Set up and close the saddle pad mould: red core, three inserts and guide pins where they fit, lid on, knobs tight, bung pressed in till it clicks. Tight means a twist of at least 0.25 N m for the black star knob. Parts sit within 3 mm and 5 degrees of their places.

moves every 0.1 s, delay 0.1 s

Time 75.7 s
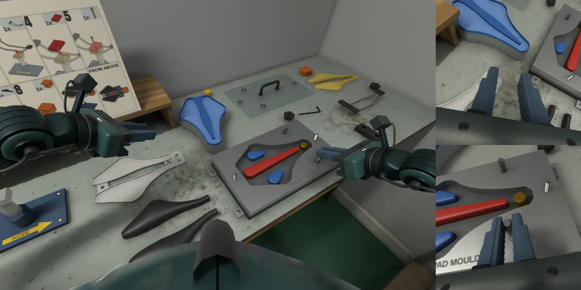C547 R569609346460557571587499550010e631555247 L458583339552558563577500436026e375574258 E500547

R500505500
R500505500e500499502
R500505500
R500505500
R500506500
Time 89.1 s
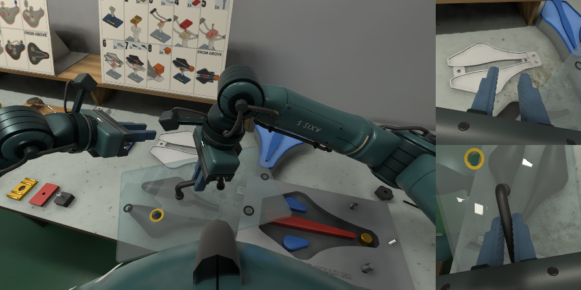C547 R488593310467594491474500597011e576568306 L458583339552558563577500436026e375574258 E500547

B498492473
B498486455
B497483444
B496482440
B496483444
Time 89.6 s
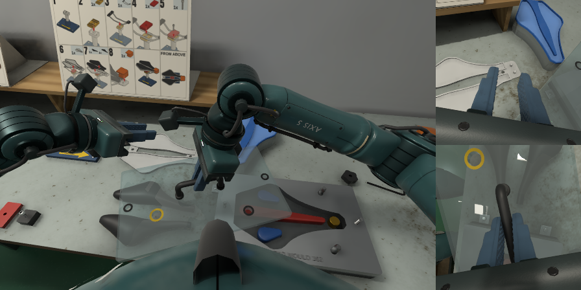C547 R488593310467594491474500597011e576568306 L458583339552558563577500436026e375574258 E500547

B497486455
B499492473
B500496488
B500496485
B501491469
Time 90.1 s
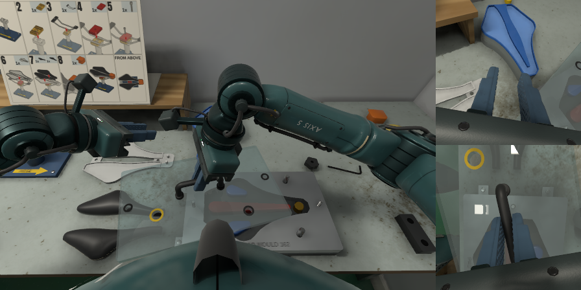C547 R488593310467594491474500597011e576568306 L458583339552557563577500436026e376574258 E500547

B501485452
B501481442
B501481440
B501484446
B501488459
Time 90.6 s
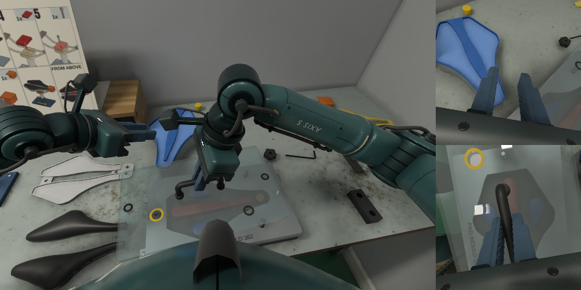C547 R488593310467594491474500597011e575568306 L458583339552558563577500436026e375574258 E500547

B500493477
hold
hold
hold
hold
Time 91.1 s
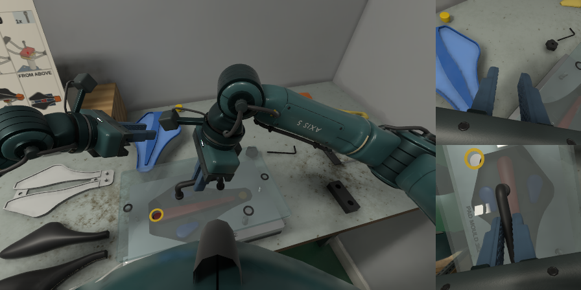C547 R488593310467594491474500597011e576568306 L458583339552558563577500436026e376574258 E500547

hold
hold
hold
R500502500 L506503508500503500538
R500507500 L512507517501507499500
R499510501 L518511526501510499500
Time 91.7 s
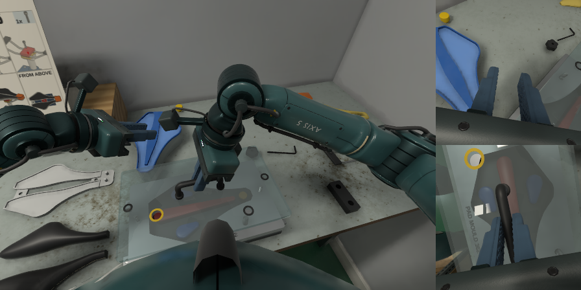C547 R488594311467594491474500597011e576569306 L460584342554557561575500434034e378576261 E500547

R499508501 L523514532501513499500
R500504500 L531517537501517499500
L537520538502519498500
L543522535502521498500
L547523528502522498500
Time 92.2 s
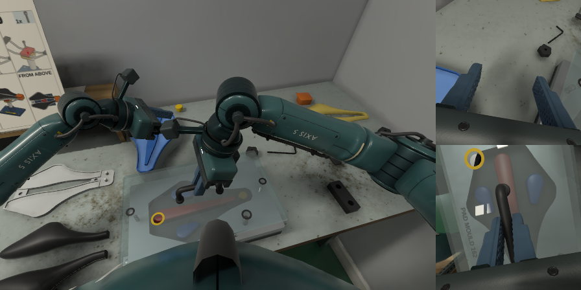C547 R487598311467594491474500597011e576570305 L475594360572555544552500415064e395584280 E500547

L551523517501522498500
L555524507501522498500
L557523497501521498500
L556521490501520498500
L551519486501518498500
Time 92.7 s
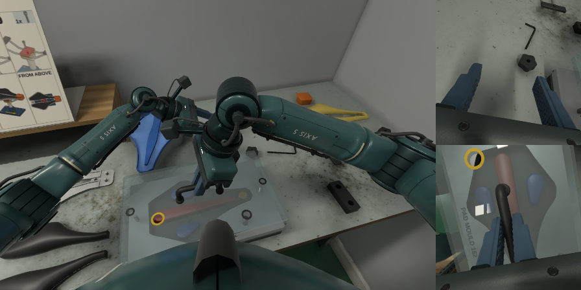C547 R487598311467594491474500597011e576570305 L504607365585551512514499401064e422586295 E500547

L544516486501515499500
L534512488500511499500
L524508491500508499500
L513505495
hold
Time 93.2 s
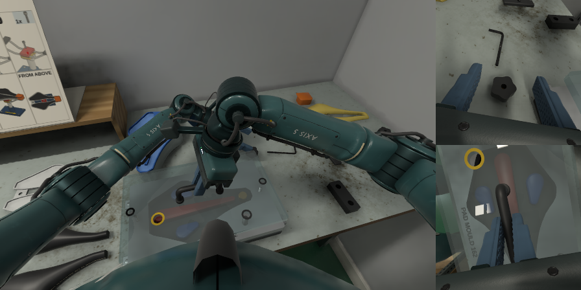C547 R487598311467594491474500597011e576570305 L523614359587548492491500400064e437584299 E500547

hold
hold
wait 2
R500499500
R501501501
R502502502
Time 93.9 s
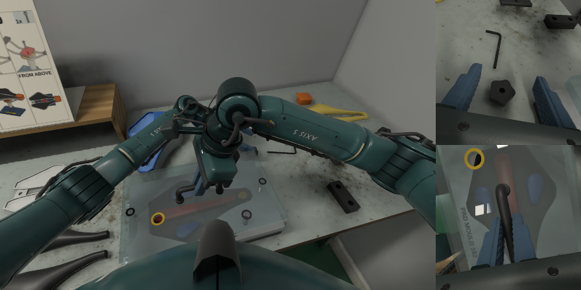C547 R488599311467594491474500597011e576571305 L524614359587548492491500400064e437584299 E500547

R502503502
R501503501
R500503500
R500502500
R500502500
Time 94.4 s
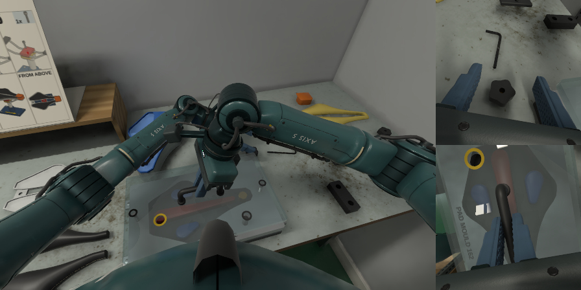C547 R488602311467594491474500597011e577572304 L524614359587548492491500400064e437584299 E500547

R500502500
R500502500
R500502500
R501503499
R501503499
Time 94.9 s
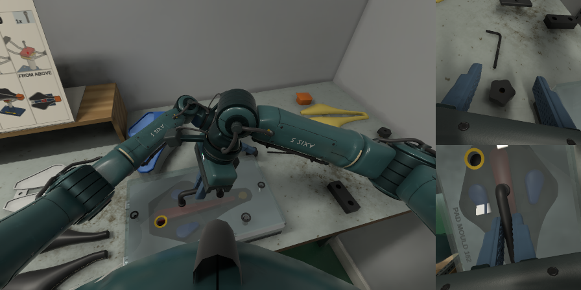C547 R488604311467594491474500597011e577573303 L524614359587548492491500400064e437584299 E500547

R500503500
R500503500
R500503500
R500503500
R500503500
